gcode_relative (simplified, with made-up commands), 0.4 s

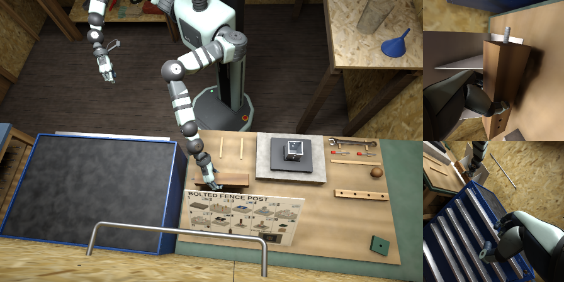R 517 -146 228, 17 30 -94, 46 82 34, 20, tips 14 17 90, 14 62 92, 5 36 62, -8 34 56. L 498 517 98, -39 44 -81, -79 -61 5, 43, tips 17 -15 105, 17 -71 107, 3 -70 105, -11 -69 102. Base. Camera 629 743 1136, -21 -33 -92, -71 70 -9

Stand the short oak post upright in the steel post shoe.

T1 G91 G1 X0.0 Y0.0 Z0.0 A0.0 B0.0 C0.0 S19.7
T2 G91 G1 X-26.0 Y13.7 Z73.5 A-2.3 B13.1 C-6.7 S28.6
T2 M100 (thumb) -2.0 -0.1 -1.0
